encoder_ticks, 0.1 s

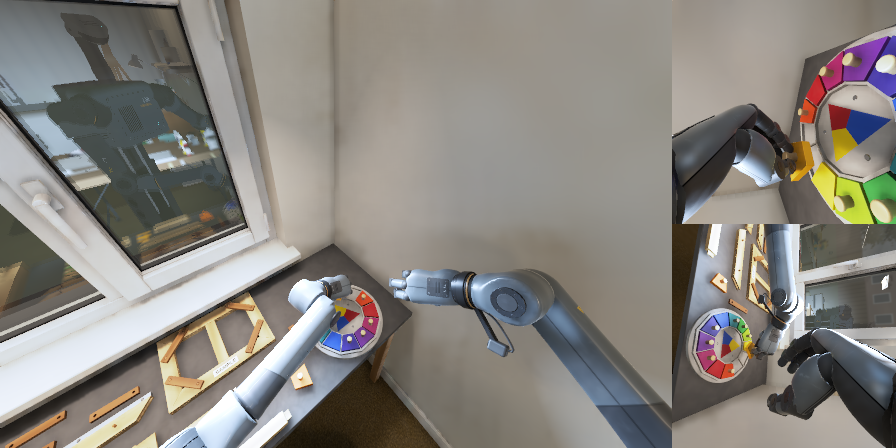R joints -9 48 4 129 -110 60 105, 457 -182 309, 64 -6 -76, 11 99 1, 43, tips 17 17 123, 26 77 125, 6 77 124, -13 41 66. L joints 11 6 -35 88 10 -40 -46, 597 0 100, 58 12 -80, -29 95 -7, 7, tips 17 -33 123, 24 -56 125, 6 -56 124, -14 -43 56. Torso joints 744. Base. Camera 136 1 770, 78 1 -63, 1 -100 0
1943,2593,2094,3512,796,2725,3238,43,17,17,123,26,77,125,6,77,124,-13,41,66,2178,2120,1653,3048,2163,1592,1524,7,17,-33,123,24,-56,125,6,-56,124,-14,-43,56,744,0,0,2048

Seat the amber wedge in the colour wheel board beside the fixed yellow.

1942,2593,2094,3512,797,2725,3237,43,17,17,123,26,76,125,6,77,124,-13,41,67,2229,2055,1658,2909,2008,1645,1694,0,19,-47,119,23,-46,121,6,-52,122,-13,-43,56,744,0,0,2048
